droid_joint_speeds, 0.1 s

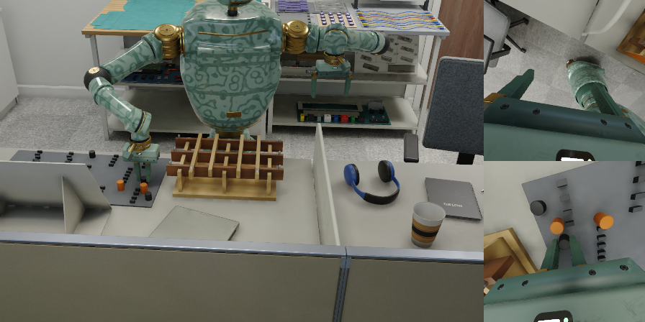R joints 79 57 -77 93 -134 101 17, 525 -344 46, -1 0 -100, -21 -98 0, 21. L joints 77 81 -45 140 153 -134 109, 333 326 234, 0 0 -100, 0 -100 0, 110. Torso joints 239. Base. Camera 2011 -216 1007, -84 11 -52, 13 99 1

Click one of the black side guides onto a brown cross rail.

[0.47, 0.10, 0.00, 0.22, 0.04, 0.54, -0.15, 1.00, 0.00, 0.00, 0.00, 0.00, 0.00, 0.00, 0.00, 0.00, 0.000, 0.000, 0.000, 0.00]
